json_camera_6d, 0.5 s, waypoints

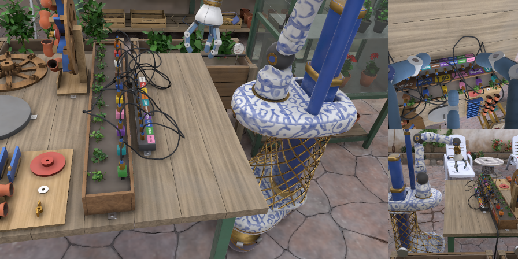R 29 -268 1136, -19 88 43, -35 35 -87, 70, tips 0 -43 145, 37 22 145, -37 22 146. Base. Camera 805, 9 -77 -63
{"arm": {"position": [0.029, -0.268, 1.136], "rotation": [0.917, 0.314, -0.247, -0.353, 0.346, -0.869], "gripper": 0.070, "thumb": [0.000, -0.043, 0.145], "index": [0.037, 0.022, 0.145], "middle": [-0.037, 0.022, 0.146]}, "base": [0.000, 0.000, 0.000]}

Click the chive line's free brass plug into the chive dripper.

{"done": true}
